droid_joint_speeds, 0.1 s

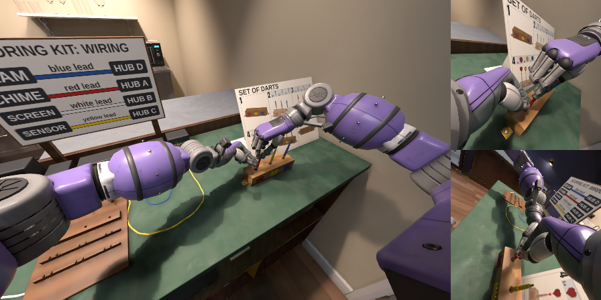R joints 68 72 -31 97 118 -75 -61, 466 -296 111, 8 17 -98, 24 95 19, 0, tips 14 39 125, 17 55 126, 7 44 71, -10 40 63. L joints 107 3 -98 78 84 -17 64, 477 -284 78, -41 -70 -58, -87 50 0, 0, tips 11 -42 124, 17 -49 125, 6 -44 67, -10 -41 60. Torso joints 416. Base. Head -24 38. Camera 171 -35 430, 72 -32 -62, -41 -91 0

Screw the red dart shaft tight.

[0.00, 0.00, 0.00, 0.00, 0.00, 0.00, 0.00, 1.00, -0.003, -0.021, 0.001, -0.003, 0.032, 0.000, 0.000, 0.000, 0.000, 0.000, 0.000, 0.000, 0.00, 0.00, 0.00, 0.00, 0.00, 0.00, 0.00, 1.00, 0.000, 0.000, 0.000, 0.000, 0.000, 0.000, 0.000, 0.000, 0.000, 0.000, 0.000, 0.000, 0.000, 0.000, 0.000, 0.00, 0.00, 0.00]
